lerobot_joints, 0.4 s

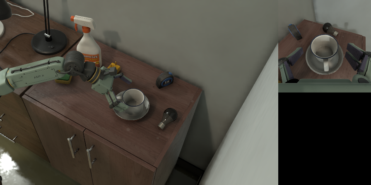R joints -95 85 73 107 -103 -56 -165, 748 251 99, 73 -33 -60, -41 -91 0, 120. Torso joints 542. Camera 543 -423 1055, 21 57 -80, 96 -28 5
{"j1.pos": -95.4, "j2.pos": 85.4, "j3.pos": 73.4, "j4.pos": 107.0, "j5.pos": -103.0, "j6.pos": -55.8, "j7.pos": -164.9, "grip.pos": 100, "t1.pos": 542.1}

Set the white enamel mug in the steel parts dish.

{"j1.pos": -100.4, "j2.pos": 87.3, "j3.pos": 67.7, "j4.pos": 107.8, "j5.pos": -109.3, "j6.pos": -61.3, "j7.pos": -162.7, "grip.pos": 100, "t1.pos": 543.6}
